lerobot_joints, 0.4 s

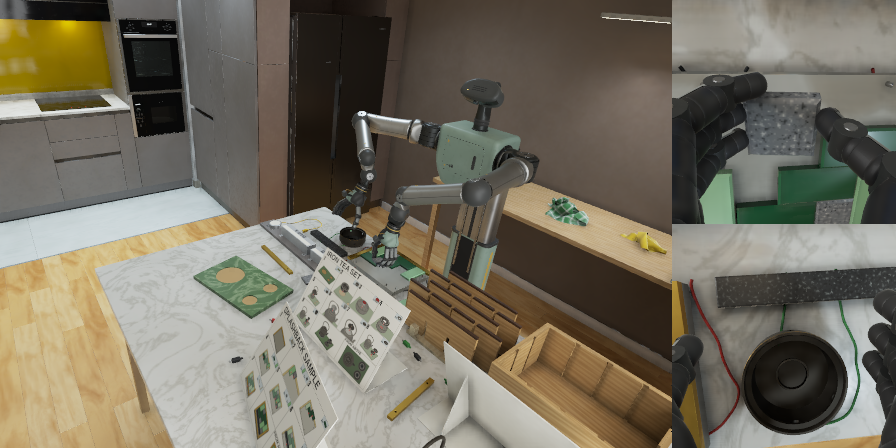R joints 98 65 -118 127 -62 -33 -124, 488 -321 154, 42 -8 -91, -2 -100 9, 114, tips 0 -66 145, 23 65 147, 0 65 146, -23 65 147. L joints 89 11 -110 92 -60 -13 -103, 541 -24 109, 21 -12 -97, -5 -99 12, 46, tips 0 31 144, 23 -20 144, 0 -33 147, -23 -32 147. Torso joints 892. Base. Camera 1662 1023 1080, -56 -68 -47, -79 61 7
{"right_j1.pos": 97.9, "right_j2.pos": 64.7, "right_j3.pos": -117.8, "right_j4.pos": 126.9, "right_j5.pos": -61.9, "right_j6.pos": -33.3, "right_j7.pos": -124.0, "right_grip.pos": 90, "right_thumb_x.pos": 0.0, "right_thumb_y.pos": -66.4, "right_thumb_z.pos": 145.0, "right_index_x.pos": 23.0, "right_index_y.pos": 65.1, "right_index_z.pos": 146.7, "right_middle_x.pos": 0.0, "right_middle_y.pos": 65.3, "right_middle_z.pos": 146.5, "right_ring_x.pos": -23.0, "right_ring_y.pos": 64.5, "right_ring_z.pos": 146.7, "left_j1.pos": 89.1, "left_j2.pos": 11.4, "left_j3.pos": -110.2, "left_j4.pos": 92.2, "left_j5.pos": -60.3, "left_j6.pos": -12.7, "left_j7.pos": -102.9, "left_grip.pos": 36, "left_thumb_x.pos": 0.0, "left_thumb_y.pos": 30.6, "left_thumb_z.pos": 144.2, "left_index_x.pos": 23.0, "left_index_y.pos": -19.9, "left_index_z.pos": 144.5, "left_middle_x.pos": 0.0, "left_middle_y.pos": -32.9, "left_middle_z.pos": 146.8, "left_ring_x.pos": -23.0, "left_ring_y.pos": -31.7, "left_ring_z.pos": 146.8, "t1.pos": 892.5, "forward.pos": 0.0, "left.pos": 0.0, "turn_left.pos": 0.0}

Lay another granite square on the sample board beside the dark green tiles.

{"right_j1.pos": 97.9, "right_j2.pos": 64.7, "right_j3.pos": -117.8, "right_j4.pos": 126.9, "right_j5.pos": -61.9, "right_j6.pos": -33.3, "right_j7.pos": -124.0, "right_grip.pos": 90, "right_thumb_x.pos": 0.0, "right_thumb_y.pos": -66.1, "right_thumb_z.pos": 145.3, "right_index_x.pos": 23.0, "right_index_y.pos": 64.8, "right_index_z.pos": 146.7, "right_middle_x.pos": 0.0, "right_middle_y.pos": 64.9, "right_middle_z.pos": 146.6, "right_ring_x.pos": -23.0, "right_ring_y.pos": 64.6, "right_ring_z.pos": 146.6, "left_j1.pos": 87.5, "left_j2.pos": 1.7, "left_j3.pos": -111.3, "left_j4.pos": 76.5, "left_j5.pos": -67.0, "left_j6.pos": 0.3, "left_j7.pos": -107.9, "left_grip.pos": 24, "left_thumb_x.pos": 0.0, "left_thumb_y.pos": 13.4, "left_thumb_z.pos": 139.7, "left_index_x.pos": 23.0, "left_index_y.pos": -20.3, "left_index_z.pos": 144.5, "left_middle_x.pos": 0.0, "left_middle_y.pos": -19.2, "left_middle_z.pos": 144.2, "left_ring_x.pos": -23.0, "left_ring_y.pos": -19.0, "left_ring_z.pos": 144.2, "t1.pos": 892.5, "forward.pos": 0.0, "left.pos": 0.0, "turn_left.pos": 0.0}
